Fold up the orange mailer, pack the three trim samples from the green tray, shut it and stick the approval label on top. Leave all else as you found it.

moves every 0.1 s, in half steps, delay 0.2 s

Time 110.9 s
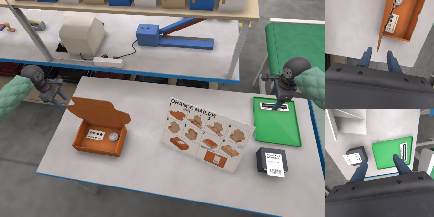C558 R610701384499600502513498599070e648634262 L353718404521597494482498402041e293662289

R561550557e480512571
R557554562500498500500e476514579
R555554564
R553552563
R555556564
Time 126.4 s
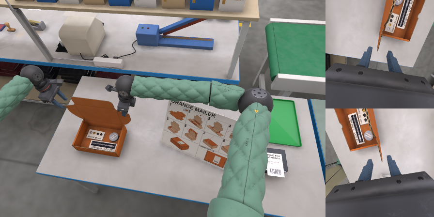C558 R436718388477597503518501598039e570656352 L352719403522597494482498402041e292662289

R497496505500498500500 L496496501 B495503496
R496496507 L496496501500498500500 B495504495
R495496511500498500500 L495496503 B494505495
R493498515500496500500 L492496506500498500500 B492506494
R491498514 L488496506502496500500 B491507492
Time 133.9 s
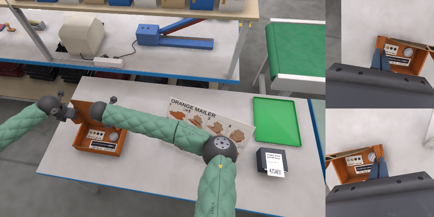C558 R422732379505596528599500483002e534667311 L365732389505596528598500481002e283669275

R495518468534500494500 L499518469534498494500
R497520470534498494500 L500520473534500494500
R496524472534498494500 L498524473534502494500
R496526472534500494500e480520499 L498526473536502494500
R496528474534500494500 L498526475534500494500
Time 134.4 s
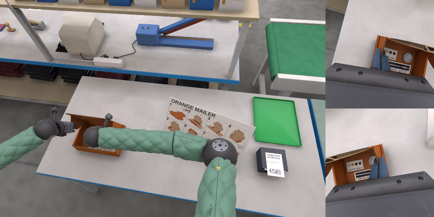C558 R420737371511581557598501479002e535670310 L364737381510581558599499485002e273675260

R497528479534500494500 L499528477534500495500
R499530479535500492500 L501530480534502495500
R498530481535498492500e468530497 L500530482532502495500e503552460
R498532483535498492500e466528498 L500530484534500494500e509560459
R499532487534500494500e462532497 L501532486534500494500
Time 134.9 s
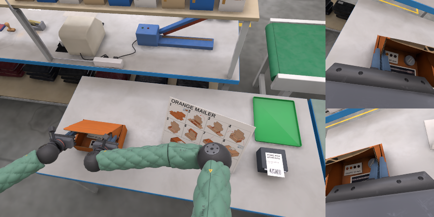C558 R419745365516557581598502480002e531676309 L362745376514557581599498484002e268685245

R498530489532500493500e462534495 L503530488532500495500
R500518492520500494500e472522498 L502518492519500498500
L503506495
hold
R502498500
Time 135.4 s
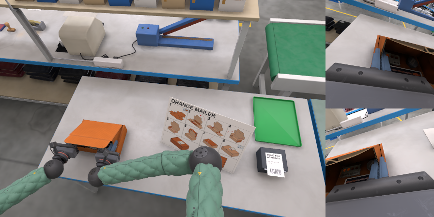C558 R418752363518534592598503480002e524682308 L362752373516533593599497484002e270701232

R500498500500498498523
R500496498
R503494497499498496500
R502492490499498496500
R501488478
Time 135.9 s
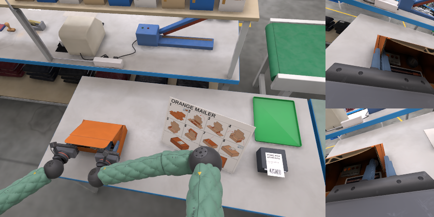C558 R418752363517534593598502481025e524682308 L362752373516534593599498484002e270701232

R499478451498500498500e498502500
R504468427495498497500e506494501
R532464433485496493500e537476500
R561466457476494486500e564460498
R566468482473490484500e566448499
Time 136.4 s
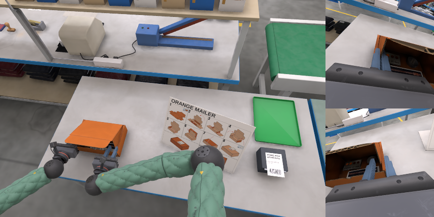C558 R419747351516537592599498483025e526681308 L362752373516534593599498484002e270701232

R551474501471488481500e553446502
R528480523474486480500e525448508
R508484535474484478500e505446513
R499484539474482480500
R499482541476482480500
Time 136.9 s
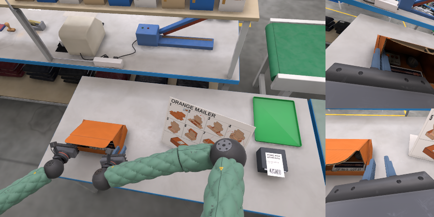C558 R431740352515557581597475500025e540664310 L362752373516534593599498484002e270701232

R503482542476480480500
R501484539475480482500
R501484539475480484500e491454510
R499486539477478484500e485456511
R499486541477476484500
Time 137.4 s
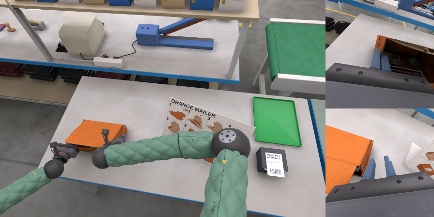C558 R430737362513571569590462522025e541654312 L362752373516534593599498484002e270701232

R497488540477476484500
R491492539476476486500
R485498540476474486497
R477508540476474488500
R470512542478474489500e445500514
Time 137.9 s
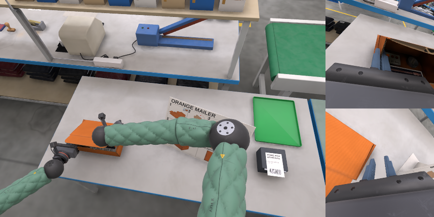C558 R428735375510584553573458554025e536642315 L362752373516534593599498484002e270701232

R462520541478472491500e437508514
R456526539477472493500e425520516
R454528539479472493500
R454528541479472493496
R454528541479472495500
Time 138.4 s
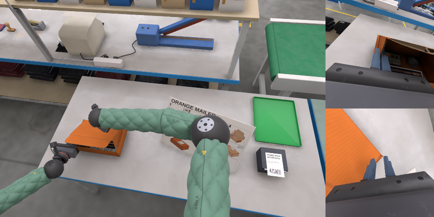C558 R418741386507593537555466576022e524642317 L362752373516534593599498484002e270701232

R454530539478470497500
R454528539480470497500
R457528537482472498497
R461522534484474498500
R472518522488480499500
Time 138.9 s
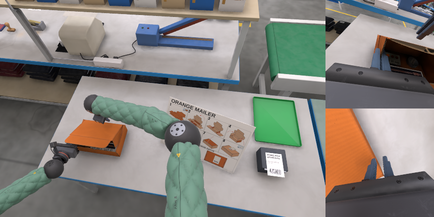C558 R403751399503599516527484595015e498654318 L362752373516534593599498484002e270701232

R486508509494490501500
hold
R504494499
hold
R500502498502500500485
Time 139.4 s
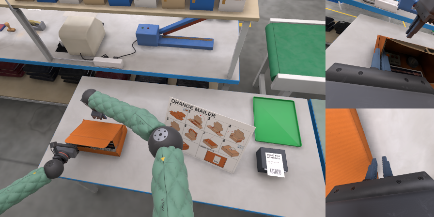C558 R399754402502599510518490598015e490659317 L362752373516534593599498484002e270701232

R492526498502498500500e455528490
R486550497e438544486
R489560493500498500500e439552482 L500498498
R496556489 L500498498500500500523
R501540488 L503496497500500502500
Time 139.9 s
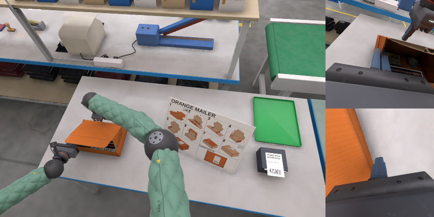C558 R397762402502599510517490598000e486662316 L362752373516534593599498484002e270701232

R501526488 L504494493499500504500
R502510492 L503490488
L499486477
L493478451500502502500
L490466426497502503500
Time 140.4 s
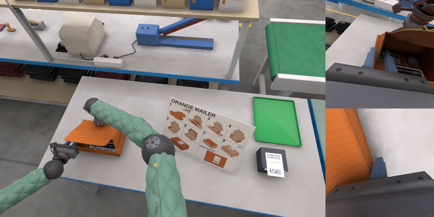C558 R396770401502600510517490598000e483668314 L362751371515534593599500484025e270700232

L499458424488502508500
L508454430478504514505e467430509
L515452442473506518500
L520452447471508520510
L531452456471510520500
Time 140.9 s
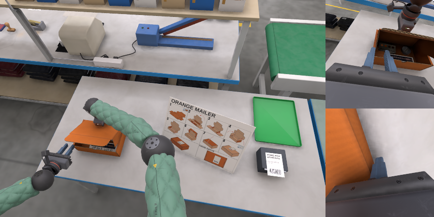C558 R396770401502600510517490598000e483669314 L362742353515546588598506481031e261688226

L539450464471512520507
L549450474473512518500
L557450482473514518507
L564450488473516520500
L565454492473514518500e542492586
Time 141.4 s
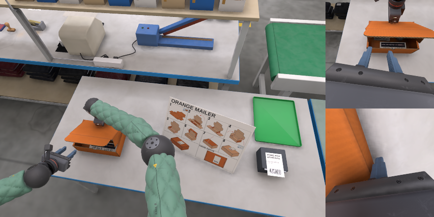C558 R396770401502600510517490598000e483669314 L371729344512569571593516468049e259676235

L561470504476510513500e547498583
L550484514482504506500
L531494509489502502500
hold
hold
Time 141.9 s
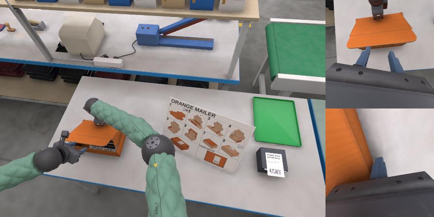C558 R396770401501600509517490598000e483668314 L386721345509583554588519456049e269675255

L501496496
hold
hold
L504498499
L508498500
hold
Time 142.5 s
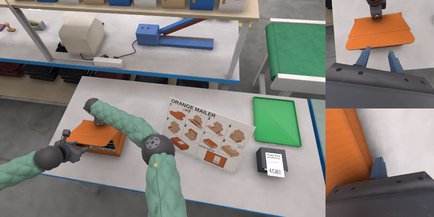C558 R396770401502600510517490598000e483668314 L387721345510584554588518456049e270676257

hold
hold
L507512516
L509528533
L507534516506500499500
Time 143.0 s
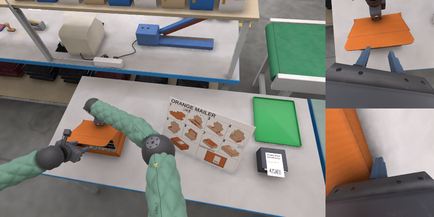C558 R396770401502600510517490598000e483668314 L387722345510584554588518456049e271676257

L502534492513500499500
L497544487515498497500
L498550491517498498500
L500552500519498498500e502530482
L501552513517498498500
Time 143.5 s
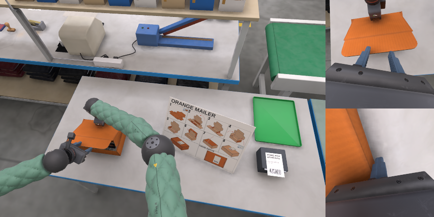C558 R396770401502599510517490598000e482669314 L388731347511580559588520457050e272681255

L502556525515498499500
L505552532510498500500
L505542534506496499500
L505530532
R499500494 L508520528
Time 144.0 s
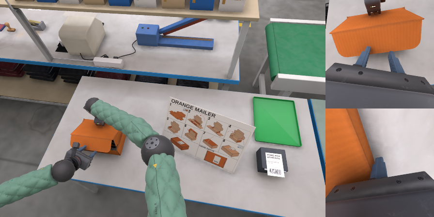C558 R397770401502600510517490598000e482669314 L389745350512572568588524459049e273689251

R501504494 L506514526
R501512494 L503520513
R501522496 L502526500e507508504
R499526496 L503520497
R501522496 L500508498
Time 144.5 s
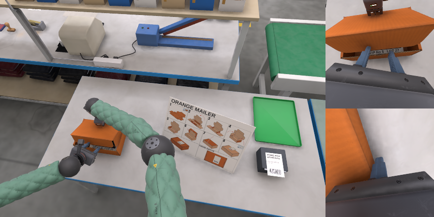C558 R397771401502600510517490598000e482669314 L389752356511571570589524461049e277693253

R503520495 L501502496
R503518495 L501498496
hold
hold
hold
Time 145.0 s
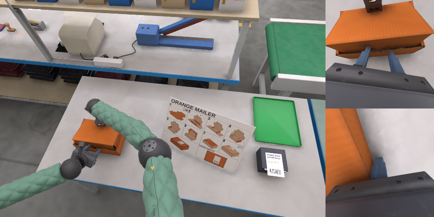C558 R396774401501600508517492598000e479672313 L389756355511571570589524461049e277694253

hold
L500484490
L498472481
L495460487491494494500
L495452493480486489500
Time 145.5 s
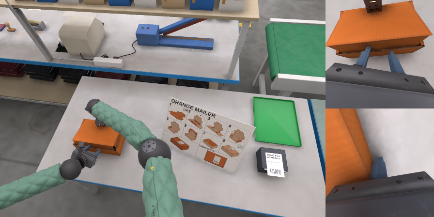C558 R396775401501600508517492598000e479672313 L389755354511571569589524461049e277694252

L495450497476482490500
L496452499474480490500
L495460513474480490500e512476536
L495470530473482494500e521482544
L495482550472484496500e535492551
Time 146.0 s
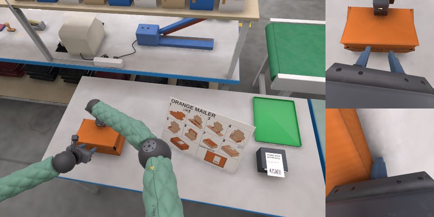C558 R396775401501600508517492598000e479672313 L387744353510581558595510470049e275689255

R503502497 L497500559472486498500
R502482500 L497532540475490500500
R507458504 L500558516479494501500
R535438500e527470515 L500556498485498503500
R565432494e562460516 L500538492491500502500
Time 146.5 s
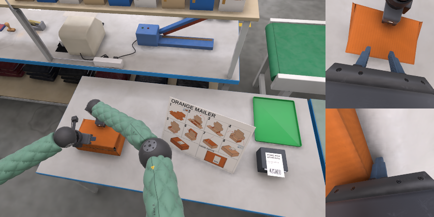C558 R396774402502600509517491598000e480672313 L386744365506593536598500482049e283686267

R583430488e581464512 L502530490493500503500
R588430483e587464508 L501530494491500502500
R575424484502500500500e575460505 L503524497494500501500
R565416484506500499510e567454503 L500516498496500501500
R568424472509500498507e577454497 L498508498
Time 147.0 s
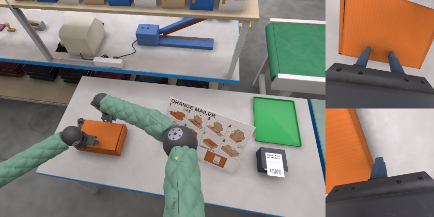C558 R413757400502599511517489598000e504658318 L385756364504596526599500483049e287690268

R575444460509500498500e580464492 L498500498
R583460449511500498500e592474484 L500488498
R589468444511500498500e593474478 L498472498500500500486
R590476441509500498504e590478474 L492452492
R588470440511500498505e585478470 L482438488500500500471e485472501
